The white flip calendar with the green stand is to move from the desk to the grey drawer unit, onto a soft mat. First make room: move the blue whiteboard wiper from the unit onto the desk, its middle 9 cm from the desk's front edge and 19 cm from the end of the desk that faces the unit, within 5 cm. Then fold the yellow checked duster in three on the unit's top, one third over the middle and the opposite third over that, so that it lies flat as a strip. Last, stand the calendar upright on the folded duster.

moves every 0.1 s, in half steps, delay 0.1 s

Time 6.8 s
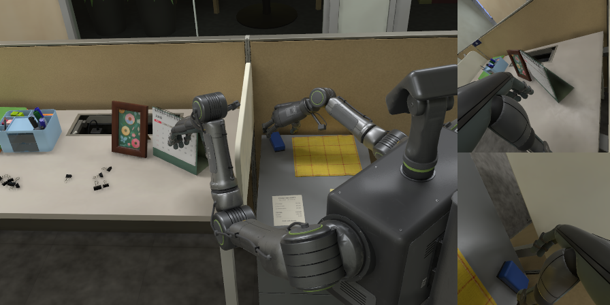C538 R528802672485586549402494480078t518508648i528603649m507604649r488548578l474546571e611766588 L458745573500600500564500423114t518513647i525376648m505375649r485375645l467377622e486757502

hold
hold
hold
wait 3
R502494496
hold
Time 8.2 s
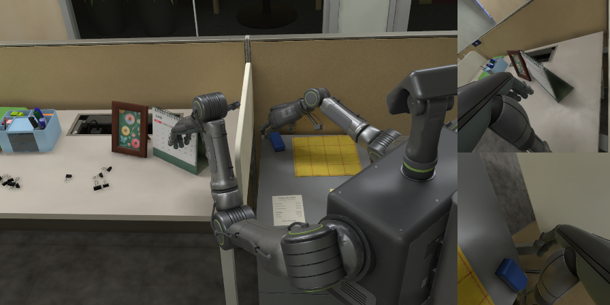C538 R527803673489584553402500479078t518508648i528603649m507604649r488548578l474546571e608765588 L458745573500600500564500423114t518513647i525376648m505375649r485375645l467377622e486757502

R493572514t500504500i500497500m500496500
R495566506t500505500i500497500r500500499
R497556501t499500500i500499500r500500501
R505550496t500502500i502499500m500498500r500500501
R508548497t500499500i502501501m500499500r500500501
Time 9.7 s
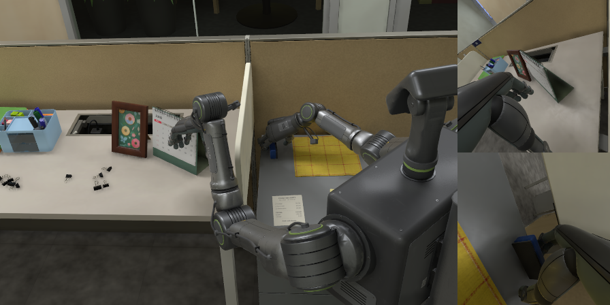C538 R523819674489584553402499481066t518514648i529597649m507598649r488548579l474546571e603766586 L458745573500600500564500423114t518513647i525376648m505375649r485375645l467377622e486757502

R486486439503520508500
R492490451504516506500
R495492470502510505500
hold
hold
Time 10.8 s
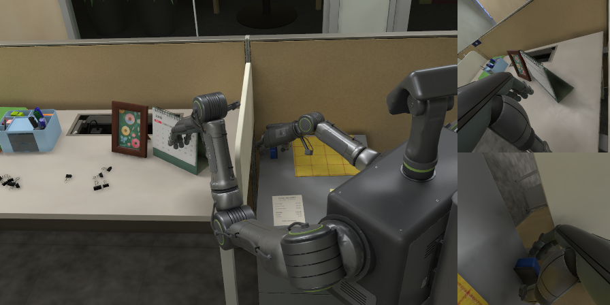C538 R520817664491583555400494493061t518516648i528594649m507595649r488548579l474546571e606777576 L458745573500600500564500423114t518513647i525376648m505375649r485375645l467377622e486757502

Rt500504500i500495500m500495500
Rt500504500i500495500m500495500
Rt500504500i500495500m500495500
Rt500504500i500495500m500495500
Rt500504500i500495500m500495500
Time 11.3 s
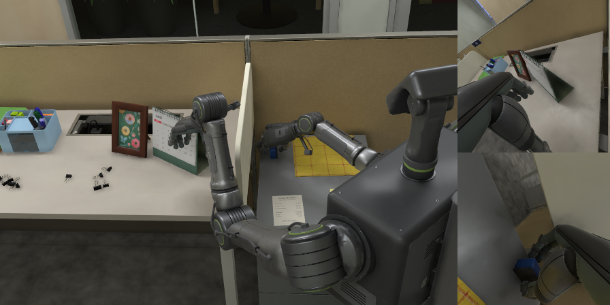C538 R520817664491583555400494493047t518522648i528587649m507587649r488548579l474546571e606777576 L458745573500600500564500423114t518513647i525376648m505375649r485375645l467377622e486757502

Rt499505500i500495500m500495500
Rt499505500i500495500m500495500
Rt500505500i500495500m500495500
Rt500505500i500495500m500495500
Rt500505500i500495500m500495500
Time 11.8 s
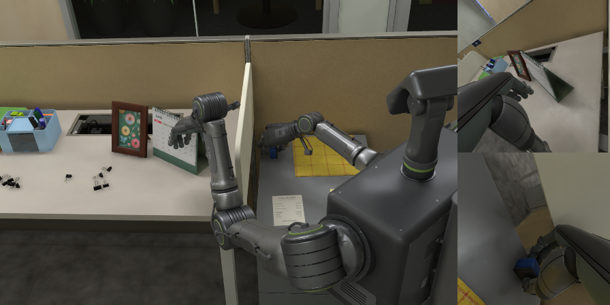C538 R520817664491583555400494493033t518529648i528579649m507579649r488548579l474546571e606777576 L458745573500600500564500423114t518513647i525376648m505375649r485375645l467377622e486757502

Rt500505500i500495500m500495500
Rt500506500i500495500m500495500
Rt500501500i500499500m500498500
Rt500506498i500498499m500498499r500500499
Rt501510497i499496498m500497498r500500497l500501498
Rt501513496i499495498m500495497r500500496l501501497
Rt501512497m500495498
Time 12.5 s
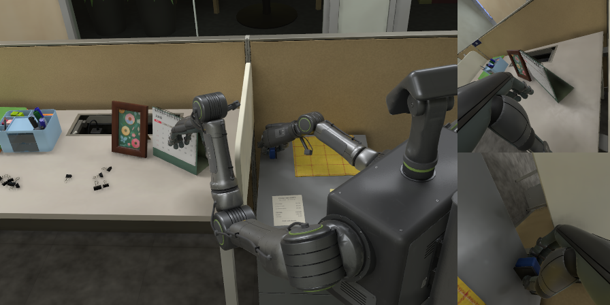C538 R520817664491583555400494493025t518533648i528575649m507575649r488548578l474546570e606777576 L458745573500600500564500423114t518513647i525376648m505375649r485375645l467377622e486757502

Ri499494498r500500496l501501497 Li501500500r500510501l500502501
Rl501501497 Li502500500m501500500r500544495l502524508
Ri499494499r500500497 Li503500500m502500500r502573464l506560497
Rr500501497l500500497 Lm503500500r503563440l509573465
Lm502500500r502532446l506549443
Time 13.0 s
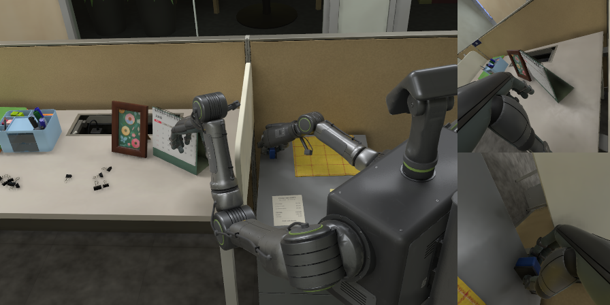C538 R520817664491583555400494493024t518534648i528575649m508575649r488548573l475548565e606777576 L458745573500600500564500423114t518513647i527376649m506376649r485421638l469405630e486757502

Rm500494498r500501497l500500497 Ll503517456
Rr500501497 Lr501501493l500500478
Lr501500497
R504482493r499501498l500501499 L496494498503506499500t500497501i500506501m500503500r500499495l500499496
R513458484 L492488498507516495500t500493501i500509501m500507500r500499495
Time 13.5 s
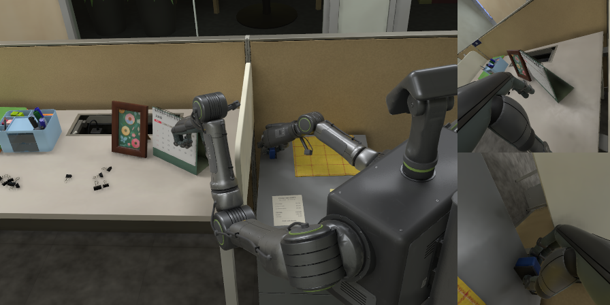C538 R520817664491583555400494493024t518533648i528575649m508575649r489549568l475548562e606777576 L458745573500600500564500423114t518513647i528376648m508376649r488453583l475454573e486757502

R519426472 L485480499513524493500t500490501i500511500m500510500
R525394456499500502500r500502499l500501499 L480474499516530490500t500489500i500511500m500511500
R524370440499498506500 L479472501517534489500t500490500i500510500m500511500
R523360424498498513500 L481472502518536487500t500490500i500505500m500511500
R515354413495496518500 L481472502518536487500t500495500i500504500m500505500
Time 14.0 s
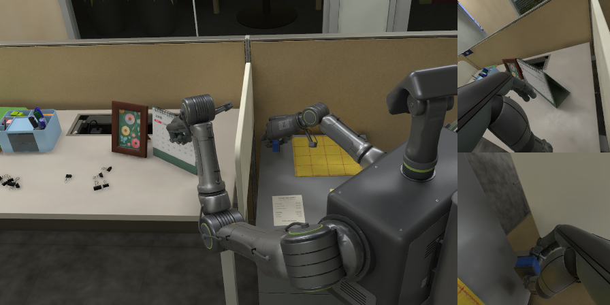C538 R523802658490583555401493493024t518533648i528575649m508575649r488551567l474550560e611779576 L456742574505600507551503414091t518499648i528392649m508389649r488452579l474453571e476756498

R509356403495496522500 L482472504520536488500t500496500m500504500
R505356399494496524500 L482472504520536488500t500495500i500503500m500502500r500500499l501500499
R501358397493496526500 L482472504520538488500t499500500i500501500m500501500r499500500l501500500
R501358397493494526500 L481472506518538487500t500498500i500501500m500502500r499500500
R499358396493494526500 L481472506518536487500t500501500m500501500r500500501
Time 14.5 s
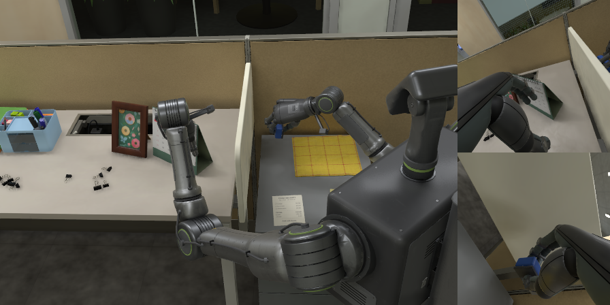C538 R525774640476582553403478491024t518533648i528575649m508575649r488551567l474550560e620780577 L453736576515598516528511405077t518491648i528397649m508396649r488452578l475453570e462752490

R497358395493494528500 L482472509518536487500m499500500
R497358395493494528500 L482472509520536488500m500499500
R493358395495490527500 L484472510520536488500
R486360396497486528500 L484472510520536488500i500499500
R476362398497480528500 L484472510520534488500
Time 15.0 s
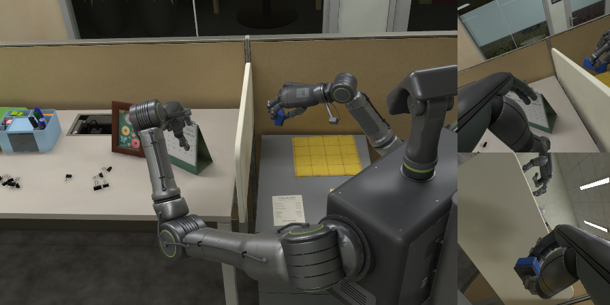C538 R524746619459578548409460488024t518533648i528575649m508575649r488551567l474550560e622775581 L450731578528593522504522402078t518492648i528397649m507396649r488452579l475453571e453746484

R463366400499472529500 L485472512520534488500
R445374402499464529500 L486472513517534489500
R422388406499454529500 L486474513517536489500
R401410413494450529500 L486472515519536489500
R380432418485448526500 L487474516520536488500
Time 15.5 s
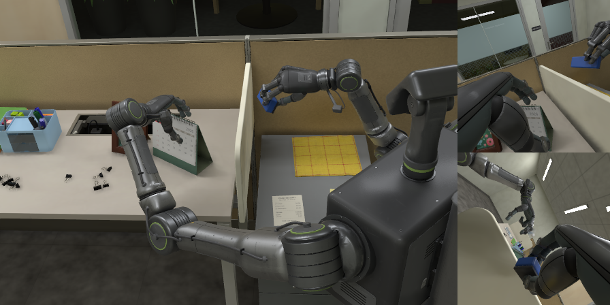C538 R515720599437568537422444472024t518533648i528575649m508575649r488551567l474550560e612767587 L448726581541588524482534408078t518492648i528396649m507396649r488452579l475453571e448738484

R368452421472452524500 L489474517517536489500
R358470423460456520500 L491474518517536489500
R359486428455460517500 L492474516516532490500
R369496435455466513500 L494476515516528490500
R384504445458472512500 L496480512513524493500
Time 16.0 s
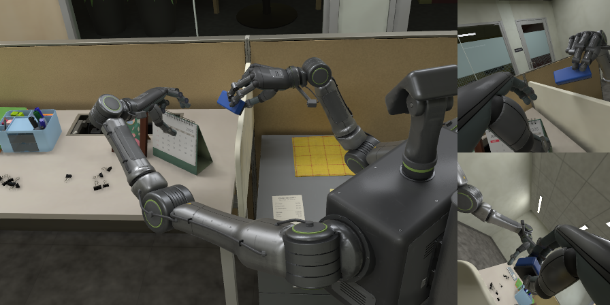C538 R488710582421561501443427463024t518533648i528575649m508575649r488551567l474550560e587766579 L445721585554581522463547420078t518492648i528396649m507396649r488452579l475453571e447723490

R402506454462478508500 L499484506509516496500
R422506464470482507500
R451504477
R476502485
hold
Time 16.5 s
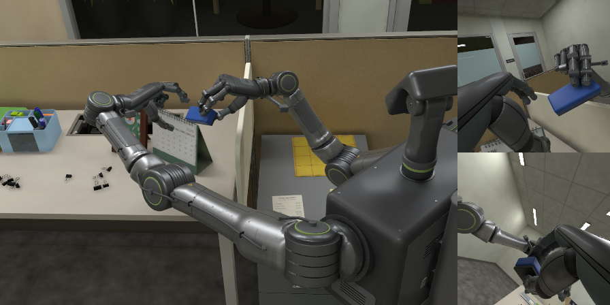C538 R469711572420554474452416474024t518533648i528575649m508575649r488551567l474550560e572766569 L444718587560578521456553428078t518492648i528396649m507396649r488452579l475453571e448711495

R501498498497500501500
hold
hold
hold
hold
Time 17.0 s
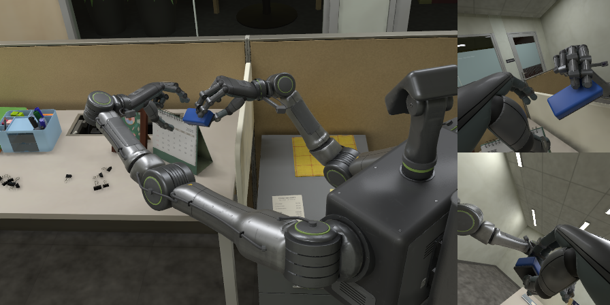C538 R468711571420553472453416475024t518533648i528575649m508575649r488551567l474550560e571766568 L444718587559578521456553428078t518492648i528396649m507396649r488452579l475453571e448711495

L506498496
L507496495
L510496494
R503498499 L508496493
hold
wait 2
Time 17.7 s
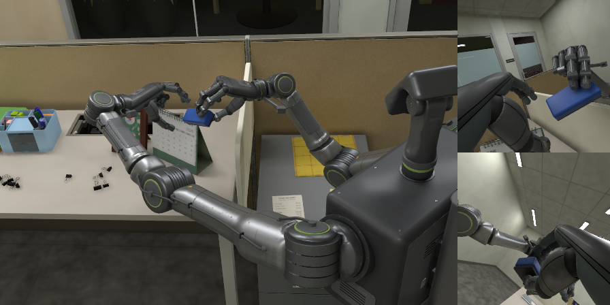C538 R468711571420553473453416475024t518533648i528575649m508575649r488551567l474550560e571766568 L445718586559578521456553428078t518492648i528396649m507396649r488452579l475453571e448713495

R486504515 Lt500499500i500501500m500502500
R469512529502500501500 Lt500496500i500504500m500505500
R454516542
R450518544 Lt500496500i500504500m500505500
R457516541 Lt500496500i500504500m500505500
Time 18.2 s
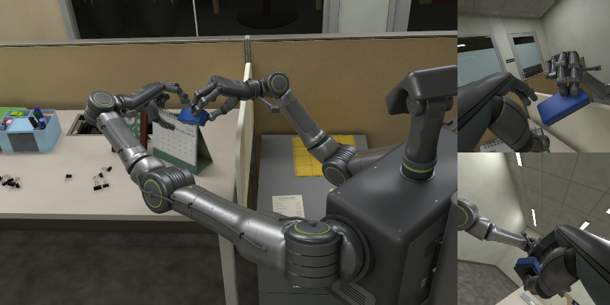C538 R462713576420553472453416474024t518533648i528575649m508575649r488551567l474550560e570764569 L445718586559578521456553428071t518489648i528400649m507401649r488452579l475453571e448713495

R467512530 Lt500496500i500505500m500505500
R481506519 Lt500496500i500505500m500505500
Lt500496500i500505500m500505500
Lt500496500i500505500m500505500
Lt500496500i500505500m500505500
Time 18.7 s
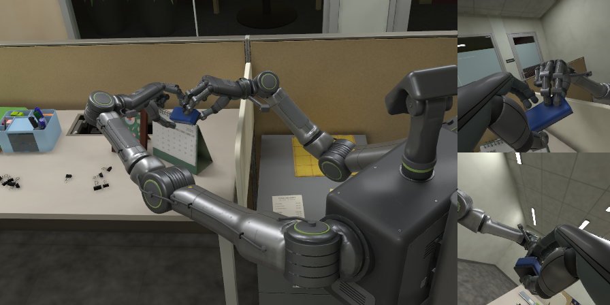C538 R457716581420553473453416474024t518533648i528575649m508575649r488551567l474550560e567760571 L445718586559578521456553428058t518483648i528407649m507408649r488452579l475453571e448713495

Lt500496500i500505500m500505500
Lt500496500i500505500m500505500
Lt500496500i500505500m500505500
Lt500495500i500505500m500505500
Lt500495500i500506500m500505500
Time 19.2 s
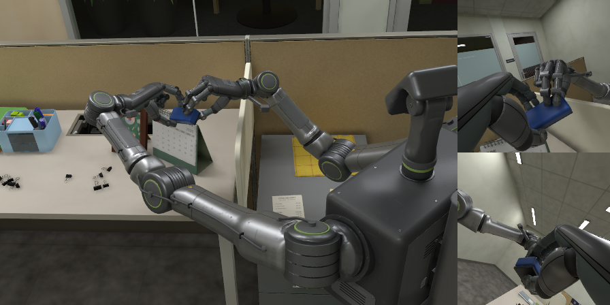C538 R457716581420553473453416474024t518533648i528575649m508575649r488551567l474550560e567760571 L445718586559578521456553428045t518478648i528414649m507416649r488452579l475453571e448713495

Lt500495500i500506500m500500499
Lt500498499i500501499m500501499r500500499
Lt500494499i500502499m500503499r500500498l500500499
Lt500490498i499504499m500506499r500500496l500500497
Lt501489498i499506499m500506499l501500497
